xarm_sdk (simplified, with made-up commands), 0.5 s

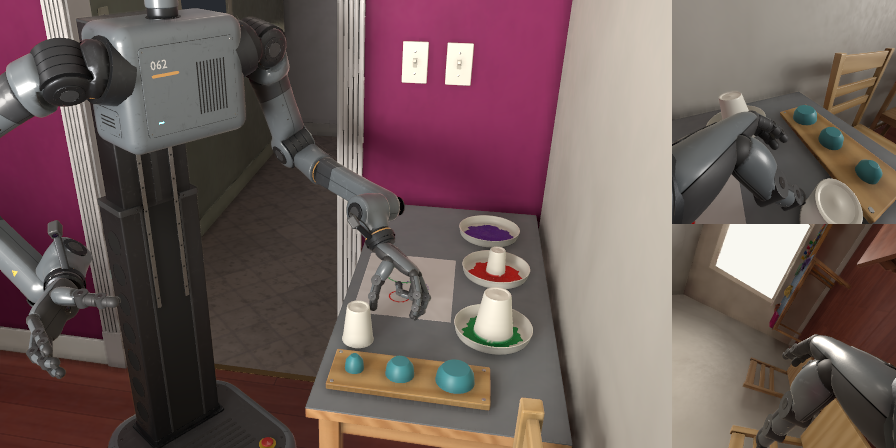R 419 -409 251, 98 17 5, 18 -95 -25, 96, tips 17 -13 122, 29 106 123, 6 107 125, -18 107 121. L 531 175 69, 24 -53 -82, -91 -41 0, 70, tips 17 -4 124, 28 -90 125, 6 -90 125, -13 -41 67. Base. Camera 1260 -703 813, -64 63 -44, 70 71 0
right.set_servo_cartesian([419.0, -408.8, 251.0, -78.1, -74.9, -91.5])
right.set_gripper_position(850)
right.move_thumb(16.8, -12.7, 121.9)
right.move_index(29.1, 106.0, 123.5)
right.move_middle(5.6, 107.0, 124.6)
right.move_ring(-18.0, 106.8, 121.1)
left.set_servo_cartesian([530.8, 175.1, 69.3, -179.7, -35.3, -65.9])
left.set_gripper_position(623)
left.move_thumb(16.8, -3.6, 123.8)
left.move_index(27.5, -90.5, 125.0)
left.move_middle(5.6, -90.4, 124.8)
left.move_ring(-13.1, -40.7, 66.8)
base.move(0.0, 0.0, 0.0)

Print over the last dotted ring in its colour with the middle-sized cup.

right.set_servo_cartesian([418.7, -408.6, 251.3, -78.0, -74.9, -91.5])
left.set_servo_cartesian([486.3, 162.9, 114.1, -180.1, -35.4, -73.2])
left.set_gripper_position(708)
left.move_thumb(16.8, 1.3, 123.7)
left.move_index(28.1, -95.2, 124.9)
left.move_middle(5.6, -95.5, 124.7)
left.move_ring(-13.1, -40.4, 66.1)
